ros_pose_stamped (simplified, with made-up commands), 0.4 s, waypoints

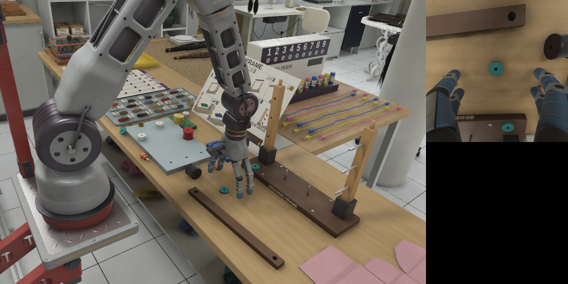R 686 -68 36, 0 0 -100, 0 100 0, 123, tips 18 -70 148, 18 70 147, -18 69 147, -18 -70 147. Base. Camera 119 -678 648, 54 67 -51, 81 -59 8
pose: {position: {x: 0.6863, y: -0.0677, z: 0.0363}, orientation: {x: 0.000, y: -1.000, z: 0.001, w: 0.000}}
gripper: {position: 0.1234}
thumb: {thumb_x: 0.0184, thumb_y: -0.0697, thumb_z: 0.1478}
index: {index_x: 0.0184, index_y: 0.0696, index_z: 0.1470}
middle: {middle_x: -0.0184, middle_y: 0.0694, middle_z: 0.1471}
ring: {ring_x: -0.0184, ring_y: -0.0696, ring_z: 0.1473}
base: {forward: 0.0000, left: 0.0000, turn_left: 0.000}

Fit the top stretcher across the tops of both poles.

pose: {position: {x: 0.6853, y: -0.0675, z: 0.0383}, orientation: {x: -0.013, y: -1.000, z: 0.001, w: 0.000}}
gripper: {position: 0.1261}
thumb: {thumb_x: 0.0184, thumb_y: -0.0707, thumb_z: 0.1469}
index: {index_x: 0.0184, index_y: 0.0720, index_z: 0.1463}
middle: {middle_x: -0.0184, middle_y: 0.0720, middle_z: 0.1463}
ring: {ring_x: -0.0184, ring_y: -0.0735, ring_z: 0.1464}
base: {forward: 0.0003, left: 0.0006, turn_left: 0.000}
